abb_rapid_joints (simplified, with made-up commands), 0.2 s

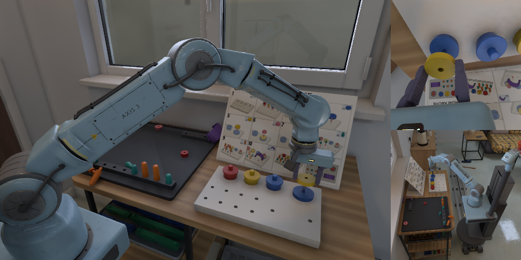R joints 43 55 -10 69 -9 67 -72, 496 -477 91, 1 -1 -100, 0 100 -1, 46. Torso joints 493. Base. Camera -156 -474 532, 81 39 -44, 42 -91 -3
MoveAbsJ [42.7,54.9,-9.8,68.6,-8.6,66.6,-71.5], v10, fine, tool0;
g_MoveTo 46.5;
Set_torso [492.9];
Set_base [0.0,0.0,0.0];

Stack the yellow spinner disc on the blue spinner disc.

MoveAbsJ [42.7,55.0,-9.7,68.8,-8.6,66.6,-71.5], v20, fine, tool0;
g_MoveTo 36.9;
Set_base [0.0,-0.1,0.0];
